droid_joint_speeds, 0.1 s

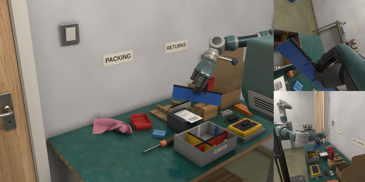R joints 88 52 -99 102 133 -61 -109, 465 -65 236, 23 34 -91, -70 71 9, 0, tips 15 40 123, 21 54 125, 3 54 124, -10 40 66, -21 39 59. Torso joints 759. Base. Camera -396 777 721, 78 -49 -38, -53 -85 0

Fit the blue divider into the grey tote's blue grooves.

[-0.04, -0.13, 0.06, 0.05, -0.03, -0.36, -0.31, 1.00, 0.000, 0.000, 0.000, 0.000, 0.000, 0.000, 0.000, 0.000, 0.000, 0.000, 0.000, 0.000, 0.000, 0.000, 0.000, 0.000, 0.000, 0.000, 0.00]
